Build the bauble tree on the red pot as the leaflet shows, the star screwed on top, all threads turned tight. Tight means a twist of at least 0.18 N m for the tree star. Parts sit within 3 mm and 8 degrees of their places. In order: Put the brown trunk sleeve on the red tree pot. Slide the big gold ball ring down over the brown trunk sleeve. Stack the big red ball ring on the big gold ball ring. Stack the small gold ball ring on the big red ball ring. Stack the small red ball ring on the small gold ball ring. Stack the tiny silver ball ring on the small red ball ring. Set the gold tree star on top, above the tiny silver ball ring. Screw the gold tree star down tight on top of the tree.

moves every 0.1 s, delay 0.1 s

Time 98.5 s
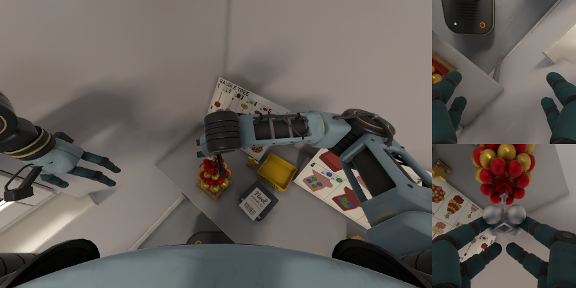C554 R497601320490588546402500479032t519477631i519524630m481512627r481488627e578564303 L417589289501600500400501497103t519560631i519440631m481441631r481559631e373548229 E500554

R502506498500511500500t500502499i500497499m500510503r500490503
R501507498500512500500t500501500i500498500m500508502r500492502
R501509498t500503499i500495499m500502500r500498500
R501511498t500507498i500489497m500494498r500506498
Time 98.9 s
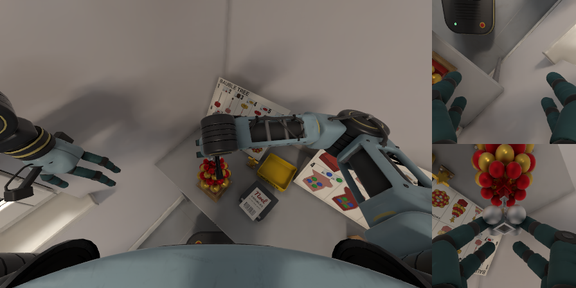C554 R498603320495588547401500489033t519476631i519525631m481521630r481479630e575565303 L417589289501600500400501497103t519560631i519440631m481441631r481559631e373548229 E500554

R501514499500502500500t500511497i500483495m500487496r500513496
R502515499t500512497i500481494m500486496r500514496
R502515499t500511497i500482494m500491497r500509497
R501514499t500508498i500487496m500500501r500500501
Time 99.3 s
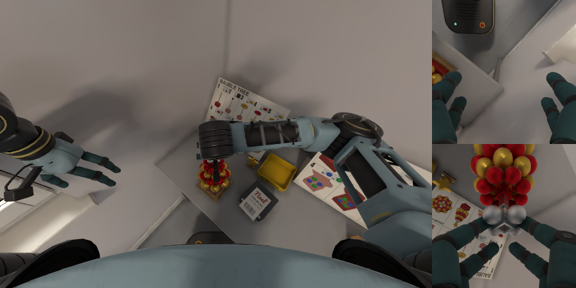C554 R498607320496588547400500492031t519477630i519524630m481510627r481490626e575567303 L417589289501600500400501497103t519560631i519440631m481441631r481559631e373548229 E500554

R501515499t500505499i500491498m500507503r500493503
R501514499t500503500i500494499m500511504r500490504
R501511499t500502500i500496500m500511503r500490503
Rt500501500i500498500m500509502r500491502
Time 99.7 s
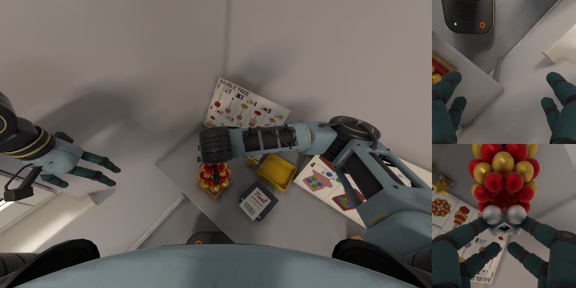C554 R498611320497588547400501492032t519476631i519525631m481515629r481485629e575569302 L417589289501600500400501497103t519560631i519440631m481441631r481559631e373548229 E500554

R501506499t500501500i500499500m500507501r500493501
R501507499r500495501
Rt500502499i500496499m500500499r500500499
R501504499t500506498i500491497m500494498r500506498
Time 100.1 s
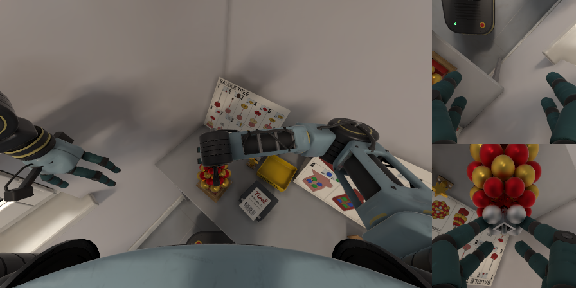C554 R498614320497588547400500492033t519476631i519525631m481523630r481477630e576570302 L417589289501600500400501497103t519560631i519440631m481441631r481559631e373548229 E500554

Rt500508497i500487496m500490497r500510497
Rt500510497i500484495m500487496r500512496
Rt500510497i500484495
Rt500509498i500486496m500496499r500504499
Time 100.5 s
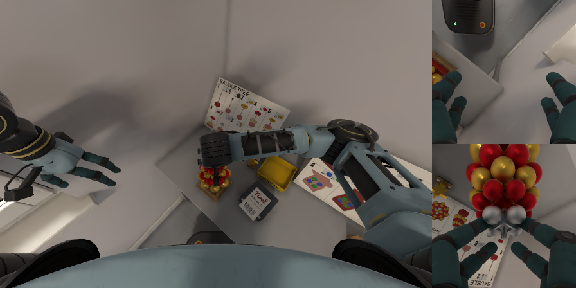C554 R498614320496588547400500492031t519477630i519524630m481512627r481488627e576570302 L417589290501600500400501497103t519560631i519440631m481441631r481559631e373548229 E500554

Rt500506499i500490498m500501501r500500501
Rt500502500i500497500m500502501r500498501
Rt500499500i500501500m500503501r500497501
Rt500497500i500503500m500505500r500495500
R501500499t500495500i500505500m500506501r500494501
Rt500488500i500512500m500517502r500483502
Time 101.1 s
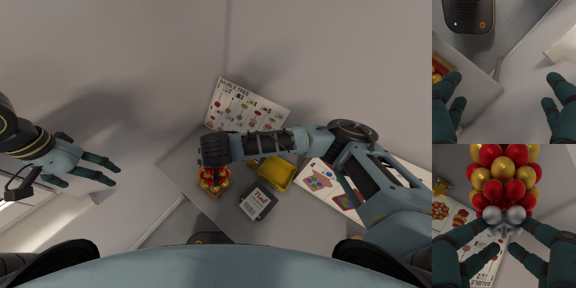C554 R498614320496588547400500492036t518474631i519527631m481514627r481486627e576570302 L417589290501600500400501497103t519560631i519440631m481441631r481559631e373548229 E500554

Rt500489500m500517503r500483503
Rt500494500i500505500m500515502r500485502
Rm500509502r500491502
R501499499m500505501r500495501
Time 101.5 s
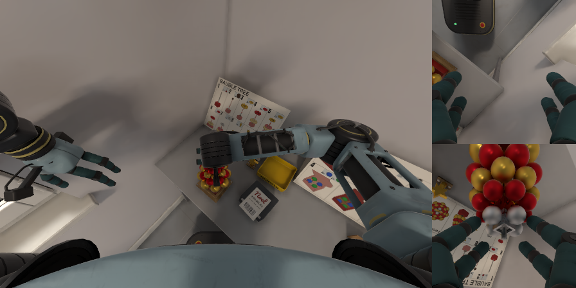C554 R498614320496588547400500492055t518464631i519536631m481531630r481468630e576570302 L417589289501600500400501497103t519560631i519440631m481441631r481559631e373548229 E500554

Rm500503501
hold
R501499499
Rm500501500
R501498499
R501496498
R501492497
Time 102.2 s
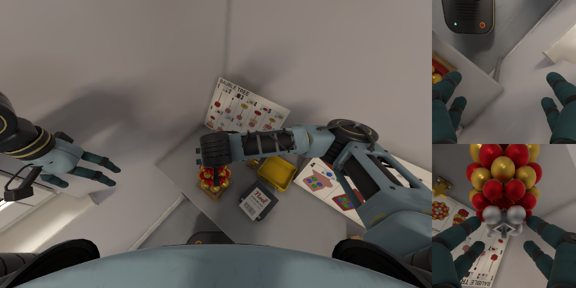C554 R498614320496588547400500492054t518465631i519535631m481534631r481466631e576570302 L417589289501600500400501497103t519560631i519440631m481441631r481559631e373548229 E500554

R501485495
R502477492e498487504
R502468486e498480506
R504461480e496470507
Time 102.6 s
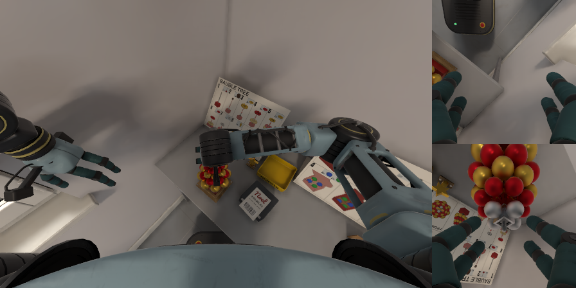C554 R498609319496588547400500492054t518465631i519535631m481535631r481466631e575567303 L417589289501600499400501497103t519560631i519440631m481441631r481559631e373548229 E500554

R509460478499499500500e502463505
R516464482498497500500e512462501
R528477495496495499500e533473494
R540493509494491499500e549487483 Le500501501
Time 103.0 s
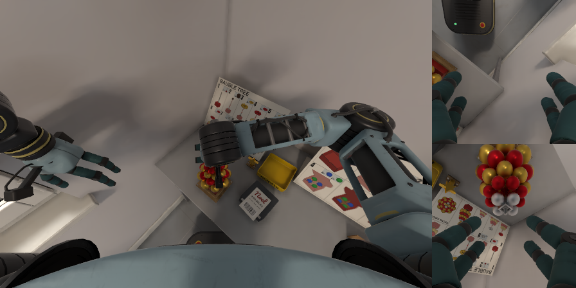C554 R500598313495589546401500490054t518465631i519535631m481535631r481466631e579556304 L417589289501600499400501497103t519560631i519440631m481441631r481559631e373549229 E500554

R550514523490486498500e564504472
R556533533487480497500e564516464
R556550536485475495500
R554560536484472494500
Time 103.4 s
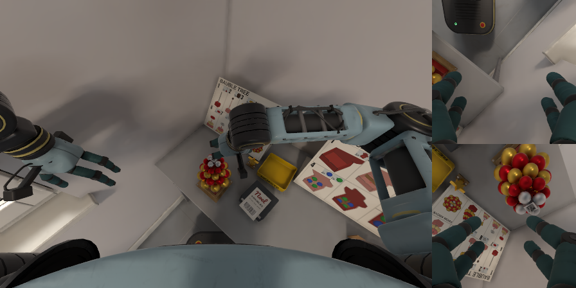C554 R514602320491593535403500475054t518465631i519535631m481535631r481466631e597559294 L417589290501600500400501497103t519560631i519440631m481441631r481559631e373548229 E500554

R551566534484470493500
R550569534484470491500
R550570534485471490500
R550569534487472490500
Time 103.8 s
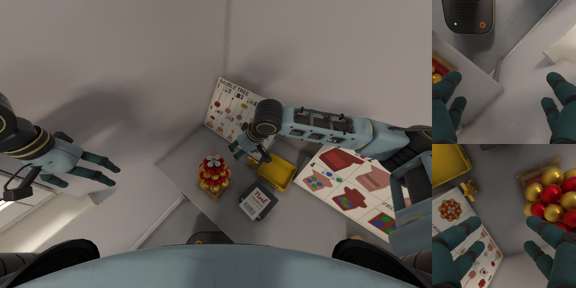C554 R529622330491598515416500446054t518465631i519535631m481535631r481466631e603564289 L417589290501600500400501497103t519560631i519440631m481441631r481559631e373548229 E500554

R547565531490476491500
R541559527493481492500
R530549519496488494500
R520538512498493496500
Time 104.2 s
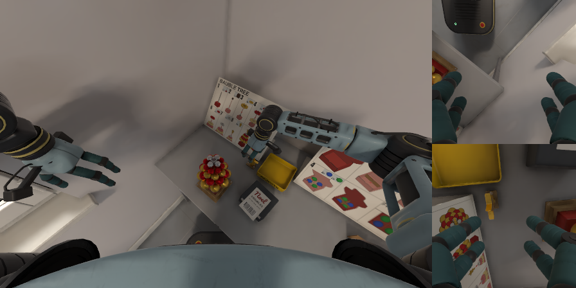C554 R545644340498600501433499426054t518465631i519535631m481535631r481466631e600570289 L417589289501600500400501497103t519560631i519440631m481441631r481559631e373548229 E500554

R510524506
R505512502
hold
hold
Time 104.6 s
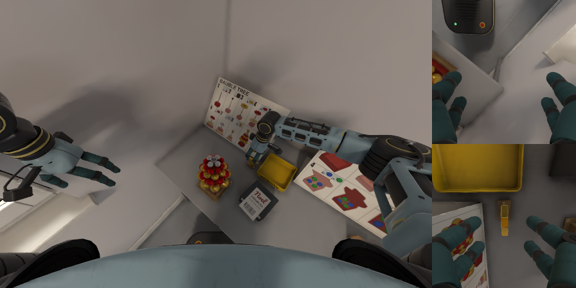C554 R547650342500600500435500424054t518465631i519535631m481535631r481466631e599572290 L417589289501600500400501497103t519560631i519440631m481441631r481559631e373548229 E500554

hold
hold
R500508499500501500500t500505500i500495500m500495500r500505500
R499516498500503500500
R499524498t500505500i500495500m500495500r500505500e493507502
